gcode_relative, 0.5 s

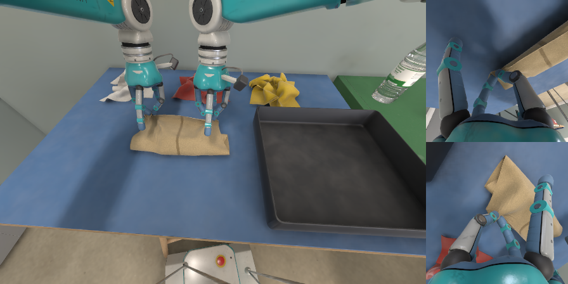R 466 -55 52, -24 6 -97, 24 97 0, 0, tips 0 -5 124, 83 0 119, 0 8 124, -77 0 121. L 510 102 50, -22 6 -97, -17 -99 -2, 0, tips 0 5 123, 75 0 122, 0 -8 123, -75 0 122. Base. Head -9 52. Camera 151 -11 343, 61 -9 -79, -15 -99 0

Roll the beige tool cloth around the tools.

T1 G91 G1 X7.3 Y-1.0 Z-2.7 A-0.2 B-1.3 C-0.1 S0.0
T2 G91 G1 X5.8 Y-1.4 Z-3.6 A-0.3 B-1.5 C0.1 S0.0
